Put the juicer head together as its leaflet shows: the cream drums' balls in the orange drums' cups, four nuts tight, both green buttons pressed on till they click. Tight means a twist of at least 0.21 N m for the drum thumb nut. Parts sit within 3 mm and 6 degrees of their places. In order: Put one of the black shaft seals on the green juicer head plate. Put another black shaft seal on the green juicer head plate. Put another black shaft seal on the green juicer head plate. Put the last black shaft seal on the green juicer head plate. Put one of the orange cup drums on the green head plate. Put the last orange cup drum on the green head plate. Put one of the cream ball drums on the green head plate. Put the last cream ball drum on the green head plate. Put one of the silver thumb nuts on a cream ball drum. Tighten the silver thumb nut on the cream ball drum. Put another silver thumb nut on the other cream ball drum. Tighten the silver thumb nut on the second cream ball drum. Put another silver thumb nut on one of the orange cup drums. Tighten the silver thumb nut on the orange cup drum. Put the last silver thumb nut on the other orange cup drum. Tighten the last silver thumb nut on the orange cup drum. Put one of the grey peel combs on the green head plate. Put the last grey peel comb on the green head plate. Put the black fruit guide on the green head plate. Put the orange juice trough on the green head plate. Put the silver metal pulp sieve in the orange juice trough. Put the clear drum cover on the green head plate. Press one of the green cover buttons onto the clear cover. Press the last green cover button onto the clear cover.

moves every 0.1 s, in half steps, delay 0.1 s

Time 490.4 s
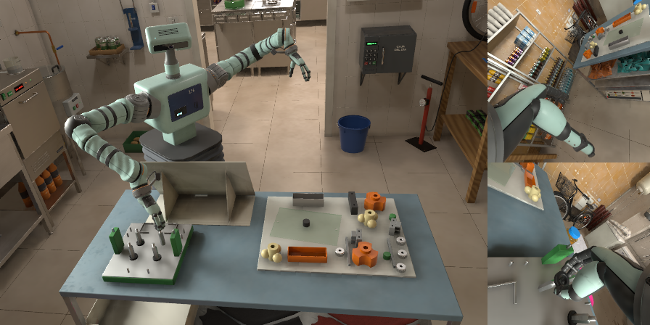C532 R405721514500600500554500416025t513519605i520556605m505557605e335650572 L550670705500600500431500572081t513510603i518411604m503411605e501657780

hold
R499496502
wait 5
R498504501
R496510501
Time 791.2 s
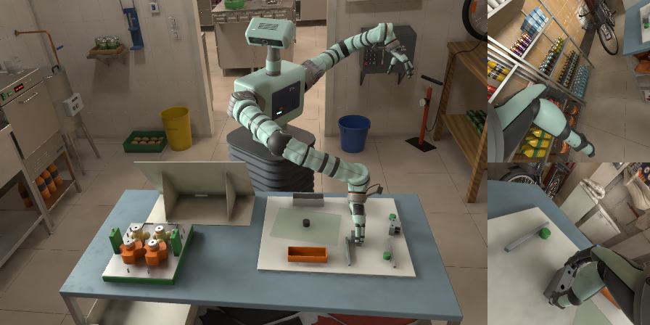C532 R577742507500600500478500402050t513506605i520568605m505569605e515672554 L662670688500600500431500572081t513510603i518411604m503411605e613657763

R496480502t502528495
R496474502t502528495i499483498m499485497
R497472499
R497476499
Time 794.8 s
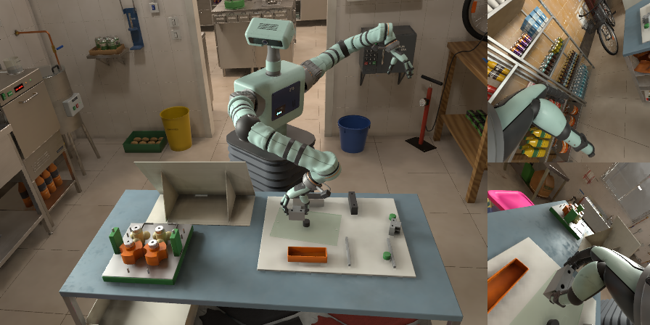C532 R524715511500600500402500519048t513507605i520567606m505568605e489651547 L662670688500600500431500572081t513510603i518411604m503411605e613657763

hold
B498499500
B493495500
R495496503 B486489500
B479483500
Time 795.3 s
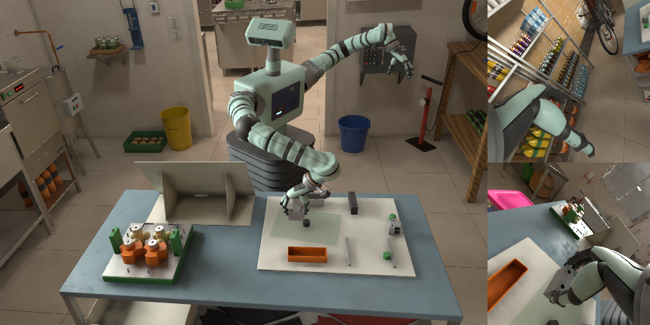C532 R523715511499600500402499519048t513507605i520567606m505568605e487651547 L662670688500600500431500572081t513510603i518411604m503411605e612657763

B471478499
B465473499
B459469499
B455465499
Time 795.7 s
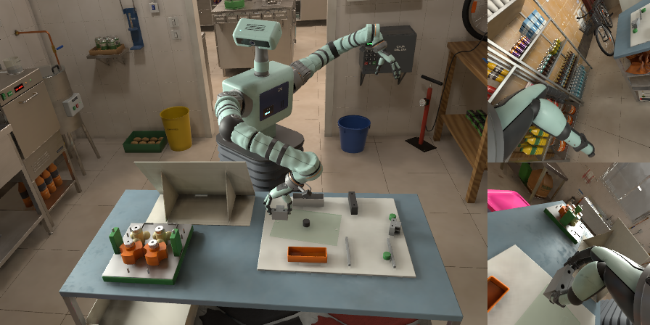C532 R507714514500600500402500519048t513507605i520567606m505568605e471651549 L645670690500600500431500572081t513510603i518411604m503411605e597658765

Rt501529494i498484497m501487496 B451462499
B448460499
B447459499
B447459499
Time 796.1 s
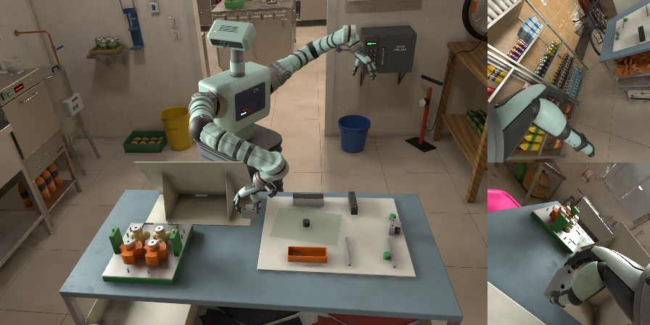C532 R480715518500600500402500519048t512507605i519567605m506568605e445651553 L619670694500600500431500573081t513510603i518411604m503411605e571658769

B446459499
B448460499
B452463499
B455466499
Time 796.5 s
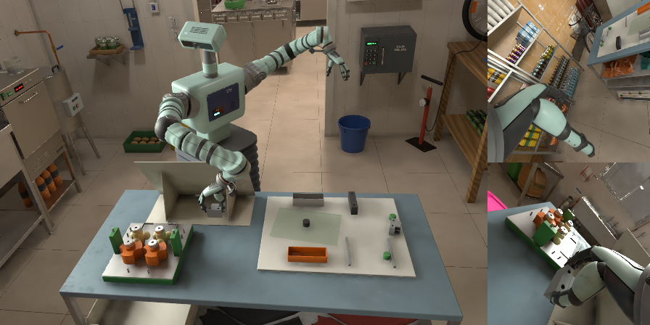C532 R450714522500600500402500519048t512507604i519567605m506568605e416651558 L589669698500600500431500573081t513510603i518411604m503411605e542657773

Rt503529495i499485497m499487497 B459469499
B466474499
B472479499
B479484499
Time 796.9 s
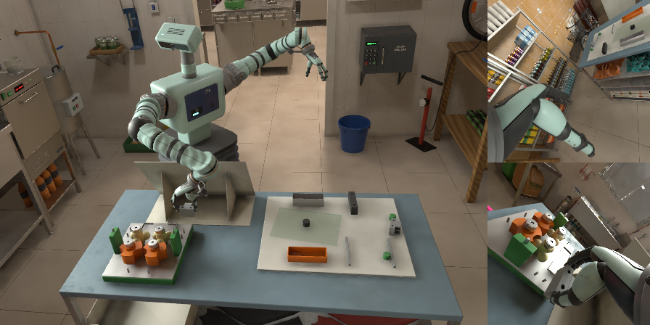C532 R427715526500600500402500520048t512507604i520567605m506568605e393651562 L567669701500600500432501573081t513510603i518411604m503411605e520657776

B486489500
B494495500
hold
hold
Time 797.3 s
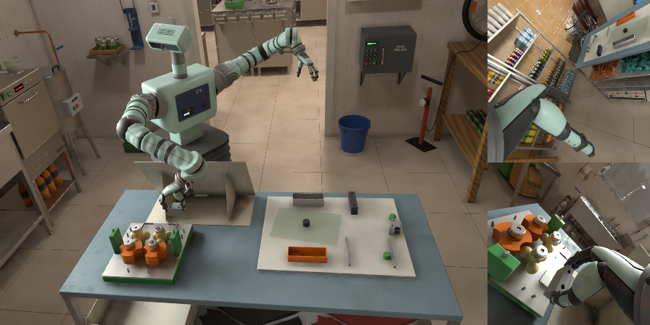C532 R418715527500600500402500520048t512507604i520567605m506568605e385651563 L558669702500600500432501573081t513510603i518411604m503411605e512657778

R503496501t504530495
hold
hold
hold
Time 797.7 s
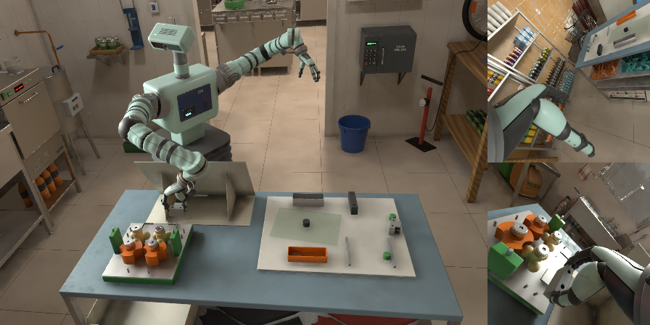C532 R420715527500600500402499520048t513507605i520567605m506568605e385651563 L560670702500600500432500573081t513510603i518411604m503411605e512657778

hold
hold
hold
E501500
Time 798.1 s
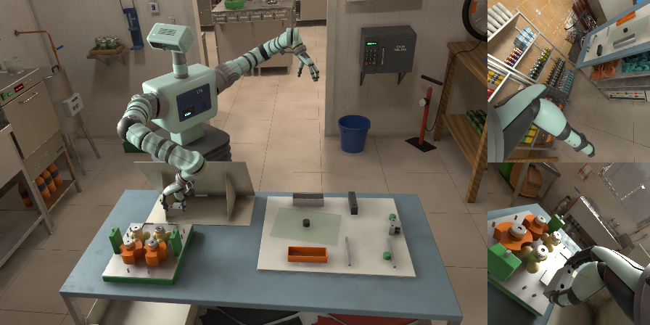C532 R419714527500600500402500520048t514507605i520567605m506568605e385651563 L559670702500600500432500573081t513510603i518411604m503411605e512657778

E514500
E541500
E575500
E604500
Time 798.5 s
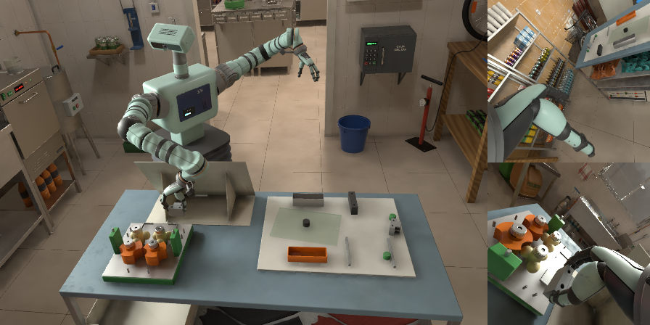C532 R419714527500600500402500520048t514507605i520567605m506568605e385651563 L560670702500600500432500573081t513510603i518411604m503411605e512657778

E618500
E614500
Rt501530494 E591500
E556500
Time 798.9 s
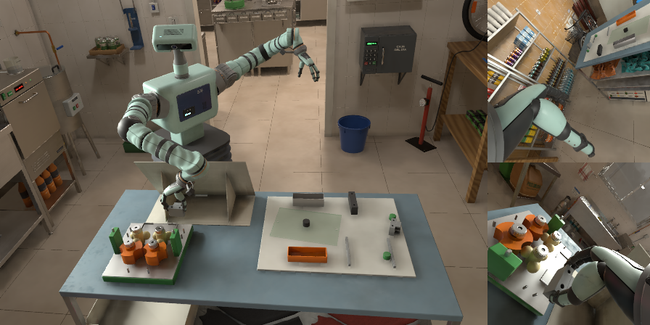C532 R419715527500600500402500520048t514507605i520567605m506568605e385651563 L560670702500600500432500573081t513510603i518411604m503411605e512657778

hold
hold
hold
hold
